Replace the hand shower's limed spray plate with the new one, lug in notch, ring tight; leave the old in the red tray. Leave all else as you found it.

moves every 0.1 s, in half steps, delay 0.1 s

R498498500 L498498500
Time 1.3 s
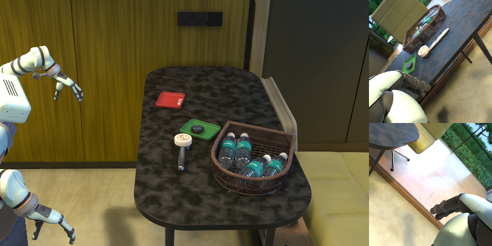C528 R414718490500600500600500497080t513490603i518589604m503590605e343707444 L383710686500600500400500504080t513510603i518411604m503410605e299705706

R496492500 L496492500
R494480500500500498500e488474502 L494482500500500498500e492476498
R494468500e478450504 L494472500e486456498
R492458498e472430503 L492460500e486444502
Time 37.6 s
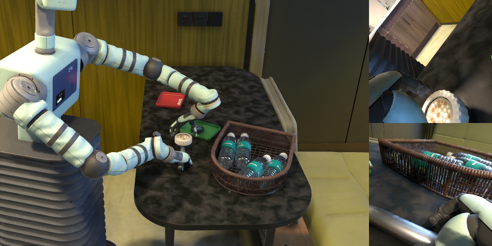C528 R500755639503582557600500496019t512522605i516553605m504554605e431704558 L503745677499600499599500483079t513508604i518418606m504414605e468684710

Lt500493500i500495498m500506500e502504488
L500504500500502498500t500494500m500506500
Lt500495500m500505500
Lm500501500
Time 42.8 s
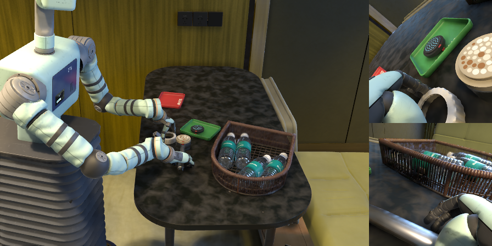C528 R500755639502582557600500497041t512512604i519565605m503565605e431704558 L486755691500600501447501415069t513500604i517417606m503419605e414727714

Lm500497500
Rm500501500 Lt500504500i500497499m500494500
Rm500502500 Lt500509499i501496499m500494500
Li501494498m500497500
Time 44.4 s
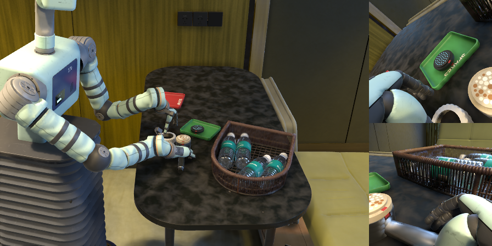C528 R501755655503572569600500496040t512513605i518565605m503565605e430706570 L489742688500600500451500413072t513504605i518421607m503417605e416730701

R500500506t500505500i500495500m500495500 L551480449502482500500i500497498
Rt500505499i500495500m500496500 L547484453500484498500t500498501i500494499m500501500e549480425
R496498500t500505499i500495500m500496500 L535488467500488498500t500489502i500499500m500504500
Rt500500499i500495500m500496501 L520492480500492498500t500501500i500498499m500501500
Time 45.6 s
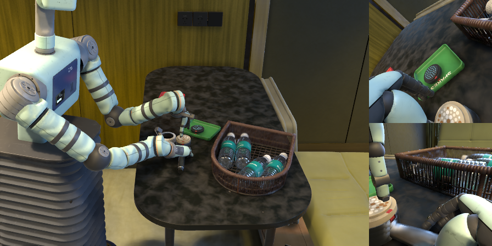C528 R502755657503571571600499496023t512517604i518554606m504552606e430707572 L503740676500600500465500406069t513501605i517421607m503418606e430726680

Rt502521495i499486495m500495497 L494528496t500503499
Rt503528491i499482493m500492496 L498528498
Rm500491496 L498524500t500499500m500502500
Ri499482493m500490496 L498516500t500496500i500498499m500505500
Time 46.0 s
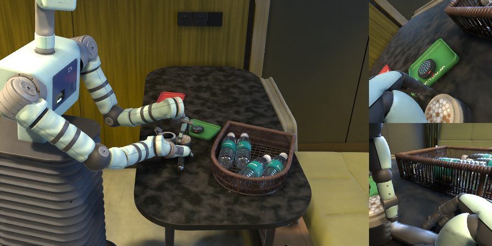C528 R502755657503571571600500496019t513520604i517551605m504552605e430707573 L502746676500600500465500406072t513504605i518419607m503418605e429727682

Rt502526491 L498508500i500498499
L498502498t500496500i500498499m500505500
Lt500497500m500505500
Lt500497500m500505500
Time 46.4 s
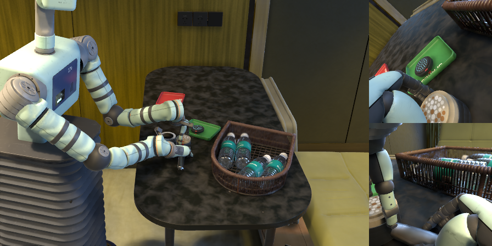C528 R502755657503571571600500496018t512520604i515551605m503551605e430707572 L502748676500600500465500406064t513499605i518421607m503423605e429727683

Lt500497500i500492498m500505500
R498500500 Lt500497500m500500499
R498502500 Lt500497500m500499500
Lt500501500m500501500
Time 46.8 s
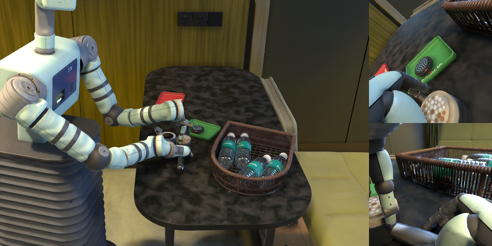C528 R502755657503571571600500496018t512520604i515551605m503551605e430707573 L502748676500600500465500406064t513496605i518415605m503425605e429727683

Lt500492500i500506502m500505500
L498494500t501480499i499513503m500508499
L498490500t501472496i499518503m500511498
L500484502t501475496e506496500
Rt501526491m501492497 L500474502t501475496i500511501m500513498e508496496
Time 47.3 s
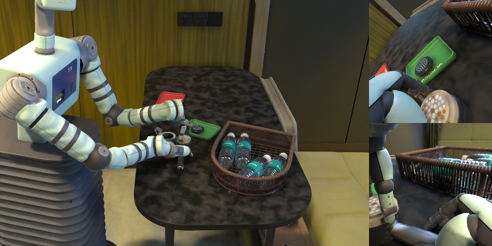C528 R502755657503570571600500496018t512520604i515551605m503551605e430707573 L502748676500600500465500406056t513492605i517423607m503425605e429727683

L498462502m500514498
L498456502
L496458512m501514498
R498502498t500520494i501486495m500493497 L495462528
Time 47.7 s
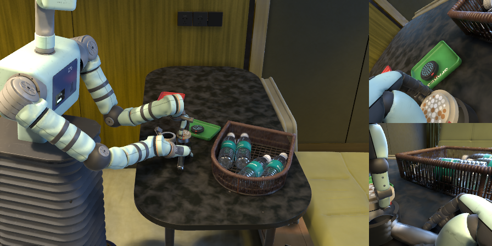C528 R502755657503570571600500496018t512520604i515551605m503551605e430706573 L502740677500600500465500406055t513492605i518423608m503425605e430726680

Rt500507499i501495499m500498499 L491476554
Rt500499500i500501500m500501500 L489490578e493506554
Rt500499500i499501500 L486498598e489506576
Rt500499499i499502499m500502500 L486502606e483504582
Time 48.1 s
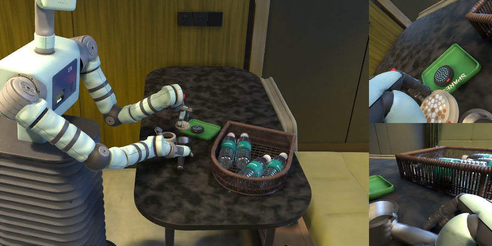C528 R502755657503570571600500496020t513519605i516552606m503552605e430706573 L500737688500600500465500406055t513492605i518424608m503425605e429727685

Rt500499500i499502500m500503501 L486504606e479502576
Rt500496500i500508500m500509501 L484504606502498500500e475496578
R498500490498500500500t500490500i501513500m500517501 L484504606
R496498482494500500500t500492500i502511500m500520500 L486502606
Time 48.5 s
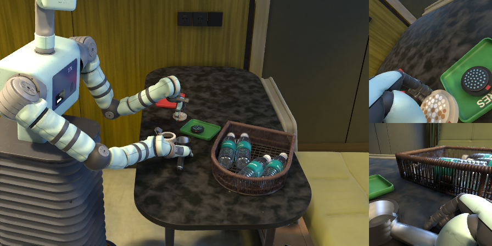C528 R502755657503571571600500496025t513516604i515556605m504553604e430707573 L497738711499600500466500406055t513492605i518424608m503425605e423727703

R495494472492500502500t500497500m499518500e509490472 L484502606e470478589
R495492462490500502500t500501500m499513500 L484502604e466470591
R495492454488500500500t500502500i501501500m499503500 L484502604
R493494452488500500500m500495501 L484502606
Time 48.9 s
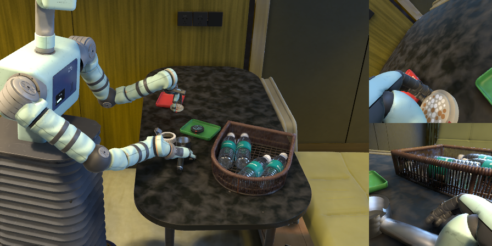C528 R501755651503575566600500496047t513510604i517566605m503574605e431705567 L494740735499600500466500406055t513492605i518424608m503425605e416722722

R493498454488500502500t500501500m500492501 L484502606
R495500458488500502500 L484502606e471456565
R497500468492500500500 L484504606
R496500480494500500500 L484504604
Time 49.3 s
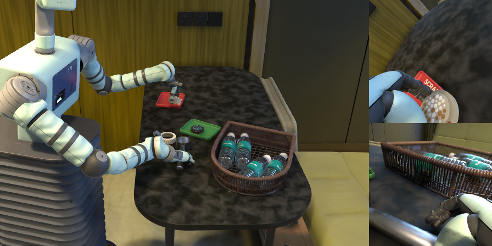C528 R501755641503581559600500496043t513511604i518567605m503568605e431704559 L490741758499600500466500406055t513492605i518424608m503425605e409714737

R496500490m500499500 L484502598
R498500496 L486500586
L489500562
L491500538
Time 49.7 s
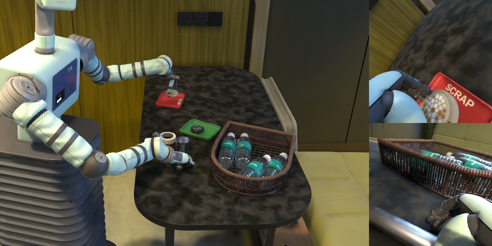C528 R500755639503582557600499496043t513511604i518567605m504567605e430704557 L487742780499600500466500406055t513492605i518424608m503425605e406706745

Rm499500500 L496496516
L498496502
hold
L498496498t500475495
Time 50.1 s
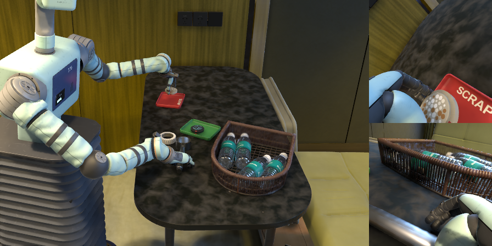C528 R501755639503582557600499496042t513511604i518567605m504567605e431704557 L486743785500600500466500406055t513492605i518424608m503425605e405704747

L498498498t499477496i499509500m501513498
L498506498t499481497i500506500m501511498
Rm499501500 L496516498t499483498i500504500m500510499
L496528498t500485499i500503501m500511499
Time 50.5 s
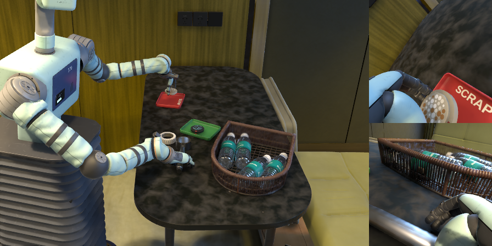C528 R501755639503582557600499496042t513511604i518567605m504567605e431704557 L486744785500600501466500406055t512492605i518423607m504425605e405705746

L496536498t500487499i500503501m500511499
L496530496i500503500
Rm499501501 L496520498t500488499m501510499
L498512498i500502500
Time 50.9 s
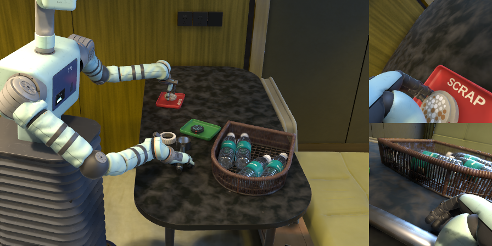C528 R500755639503582557600499496043t513511604i518567605m504567605e431704557 L486752785499600500466500406056t512493605i518423608m504425606e405707745

L498504498t500490499i500501500m500506499
L498500498t500496500i500499500m500502500
Lt500499500m500499500
L500498500t500501500i500498499m500498500
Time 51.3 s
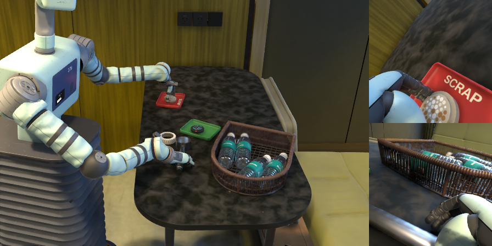C528 R500755639503582557600499496043t513511604i518567605m503567605e431704557 L486753785499600501466500406057t512494605i518423608m504425606e405707744

Lt500501500m500498500
L498496498t500502500m500497500
Lt500503500m500496500
Li500497499
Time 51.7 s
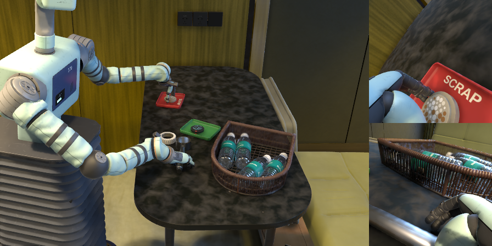C528 R500755639503582557600499496043t513511604i518567605m503567605e431704557 L486754785500600501466500406061t512497605i518424608m504422606e405707744

Lt500502500i500496499
Lt500501500
Lt500505500i500492498m500498500
L498494500i500490498
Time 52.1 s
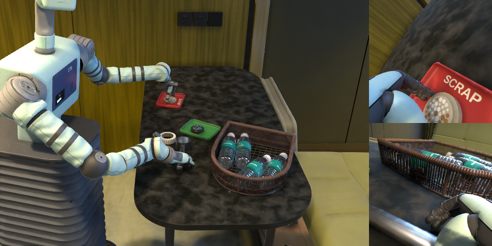C528 R500755639503582557600499496043t513511604i518567605m503567605e431704557 L486754785500600501466500406064t512499605i518424608m504420606e405707744

L498490500t501503500i500490498e500492506
L498482498t501501500
Rm499502500 L498470498i500498499
L498460498i500501500
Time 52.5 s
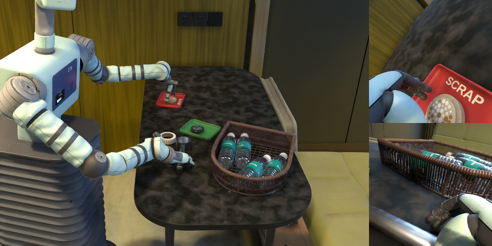C528 R501755639503582557600499496042t513511604i518567605m503567605e430704557 L486751785500600501466500406074t513503605i518414605m504418606e405706745

L502456490500504500500i500502500
Rm499502501 L506458478500508500500i500503500
L515468456500514500500i500502500
L525480434498520500500
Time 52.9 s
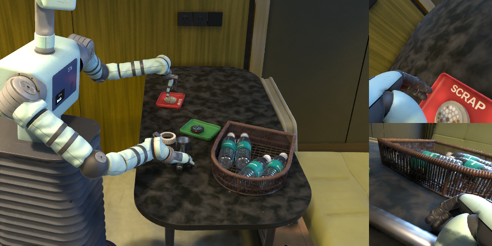C528 R500755639503582557600499496043t513511604i518567605m503567605e430704557 L488743780500600501460500408073t513504605i518418605m504418606e404705746

L534488417498526500500
L538494407500530500500
L538496403500530500500e520508490
L538496401498530500500
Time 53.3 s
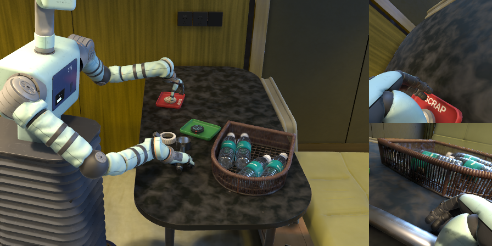C528 R500755639503582557600499496043t513511604i518567605m503567605e430704557 L495741764500600501444500417073t513504605i518418605m504418606e407707744

L536498403498532500500
L538498403498532500500
L538496403498530498500
L538496403500530498500
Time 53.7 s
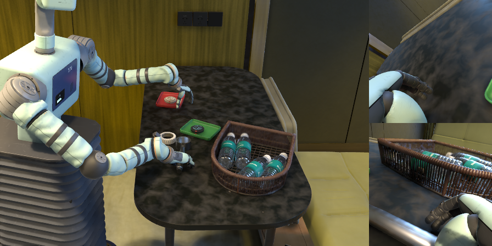C528 R500755639503582557600499496043t513511604i518567605m503567605e431704557 L504742742500600500426500432073t513504605i518418605m504418606e413709741

L538496401500532500500
L538496403498532500500
L534496411498528500500
L529496423498526500500
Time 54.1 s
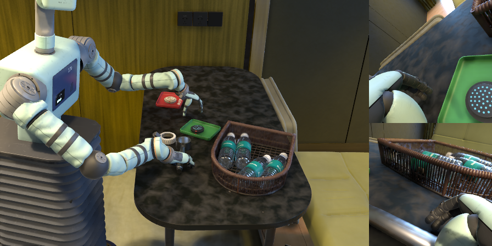C528 R500755639503582557600499496043t513511604i518567605m503567605e431704557 L513742721500600500413500451073t513504605i518418605m504418606e422711735

L521496442498520500500
L513496464500512498500
L504496484
hold
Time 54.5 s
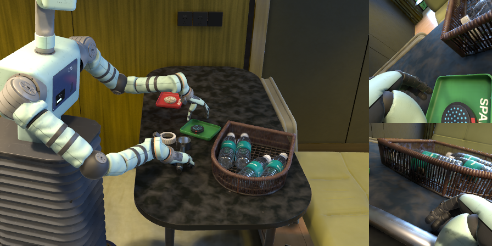C528 R500755639503582557600499496043t513511604i518567605m503567605e431704557 L518742710500600500407500463073t513504605i518418605m504418606e428712731

hold
L498506500
L498520500
L498534500
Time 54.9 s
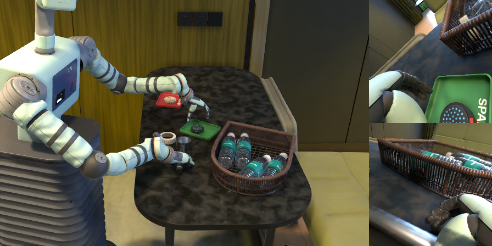C528 R500755639503582557600499496043t513511604i518567605m503567605e431704557 L518743710500600500407500463073t513504605i518418605m504418606e428712731

L498542500498500502500e496502498
L498540500e498502498
Rm500503501 L498532500t500497500i500502500m500502500e498504496
L498522498t500495500i500504500m500504500
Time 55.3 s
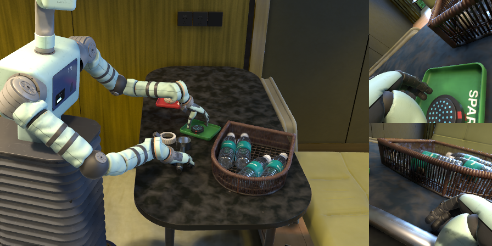C528 R500755639503582557600499496043t513511604i518567605m503567605e430704557 L518752711499600499407499463072t513503605i518418605m504418606e427713730

L498510498i500504500m500504500
L498502500t500496500i500504500m500505500
Lt500496500i500504500m500505500
Lt500496500i500504500m500505500
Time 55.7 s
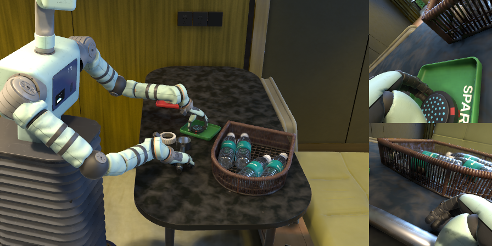C528 R500755638503582557600499496043t513511604i518567605m504567605e430704557 L518755711499600499407499463062t513498605i517423605m504423606e427714730

Lt500496500i500504500m500505500
Lt500501500i500504500m500505500
Lt500496500i500502500m500501499
Rm499503501 L498490498t500489500i500504500m500501499
L498484498t500483499i500506500m500502499
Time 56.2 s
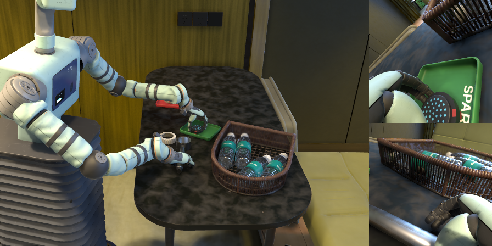C528 R500755638503582557600499496043t513511604i518567605m504567605e430704557 L518755711499600499407499463057t513497605i517427605m504427605e427713730

L500472500t500485500i500507500m500504500
L500462498t501486499i500510500m500507500
L496454496
L494450492502498500500t501486499
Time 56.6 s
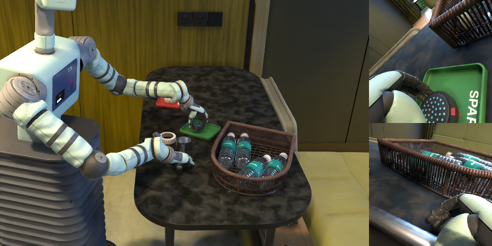C528 R500755639503582557600499496043t513511604i518567605m503567605e430704557 L518749711499600499407499463055t513494605i518426605m503427605e428712731

L488454480502496500500m500506499
L481462462500494500500
L471470439500490500500
L463474423500486500500
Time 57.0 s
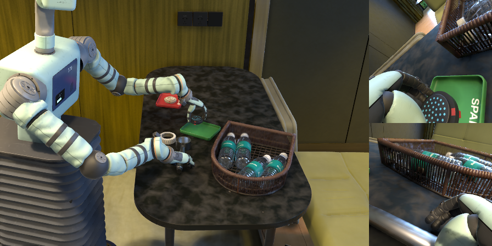C528 R500755639503582557600499496043t513511604i518567605m503567605e430704557 L516741706500600500408500460055t513495605i518427605m503427605e429713729

L458478413500484500500e505534434
L458480411500484500500
L459482419500486500500
L463484429500488502500
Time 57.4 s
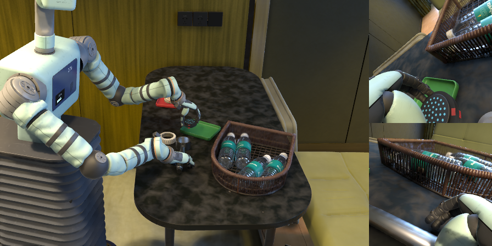C528 R500755639503582557600499496043t513511604i518567605m503567605e430704557 L508736688500600499413500450055t513495605i518427605m503427605e429721715

L475488448500492502500
L485492468500494500500
Rm499502500 L492496486
hold
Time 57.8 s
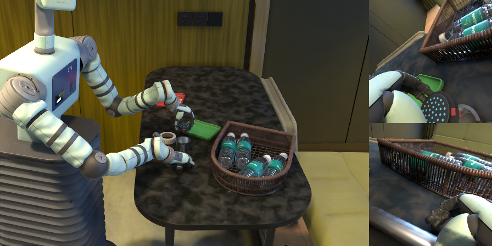C528 R500755638503582557600499496043t513511604i518567605m504567605e430704557 L502734677500600499417500444055t513495605i518427605m503427605e428726701

hold
hold
L498496498
L498502498
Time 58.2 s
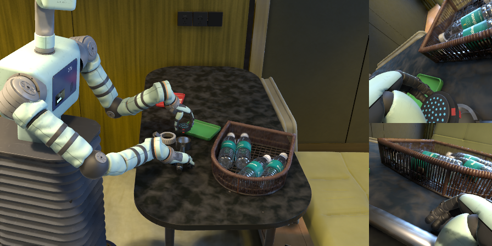C528 R500755639503582557600499496043t513511604i518567605m503567605e430704557 L502734676500600499417499444055t513495605i518427605m503427605e428726700

L498510500500502500500e502496516
L498524500500504500500e499496528
Rm499502501 L498538500500504500500e495494534
L498542500500504500500e495494532
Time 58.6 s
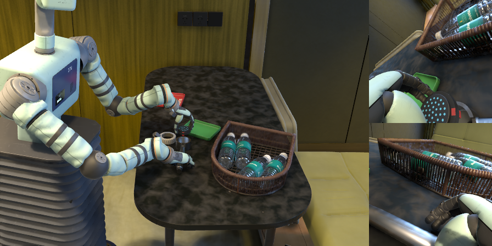C528 R500755639503582557600499496043t513511604i518567605m503567605e430704557 L502739676500600499416500445055t513495605i518427605m503427605e428725703

L498536500500504500500
L498528500
L498520498
L500512498
